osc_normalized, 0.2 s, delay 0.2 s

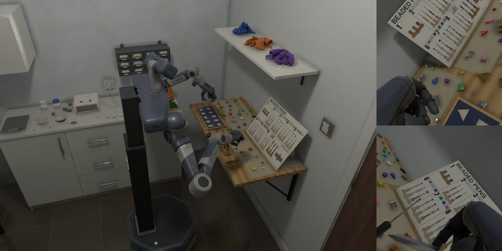R 482 -149 994, 48 9 -87, 70 56 44, 1, tips 16 35 124, 16 57 126, 7 44 66, -10 42 58, -21 41 53. L 441 259 1064, 0 0 -100, -87 50 0, 13, tips 17 -27 107, 17 -67 108, 6 -43 74, -10 -40 66, -21 -39 59. Base. Camera -193 -1367 2062, 24 79 -57, 96 -29 0

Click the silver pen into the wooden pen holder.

[-0.002, 0.081, 0.060, -0.175, -0.100, 0.099, 1.00, 0.000, 0.000, 0.000, 0.000, 0.000, 0.000, 0.000, 0.000, 0.000, 0.000, 0.000, 0.000, 0.000, 0.000, 0.000, 0.000, 0.000, 0.000, 0.000, 0.000, 0.000, 0.74, 0.000, 0.000, 0.000, 0.000, 0.000, 0.000, 0.000, 0.000, 0.000, 0.000, 0.000, 0.000, 0.000, 0.000, 0.000, 0.000, 0.000, 0.000]
